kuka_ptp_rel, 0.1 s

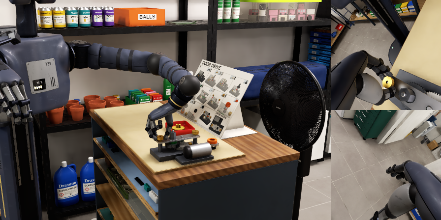R joints 3 113 15 121 97 -62 39, 454 -353 306, 0 0 -100, 100 0 0, 96, tips 15 -12 123, 21 106 124, 4 106 125, -13 107 122, -28 104 102. L joints 83 33 -88 70 119 -103 -115, 513 182 94, 0 -1 -100, 91 42 0, 19, tips 16 -28 124, 24 -62 125, 6 -63 126, -10 -43 56, -22 -41 51. Torso joints 664. Base. Camera 1283 -883 590, -55 78 -29, 82 58 0

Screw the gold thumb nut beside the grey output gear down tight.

L: PTP_REL {A1 -0.06, A2 0.19, A3 0.12, A4 0.13, A5 0.12, A6 0.12, A7 0.15}
L: GRIP(22.9)
L: SET_thumb({thumb_x 0.6, thumb_y 1.9, thumb_z 0.1})
L: SET_index({index_x -0.1, index_y -1.0, index_z 0.2})
L: SET_middle({middle_x 0.0, middle_y -1.4, middle_z 0.2})
